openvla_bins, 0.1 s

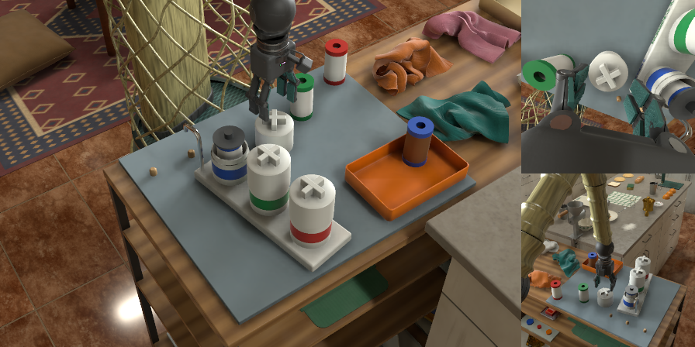R 27 -152 1498, 2 67 74, -71 53 -46, 70. Camera 1940, -2 -67 -74

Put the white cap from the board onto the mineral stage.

128 130 130 128 129 129 160
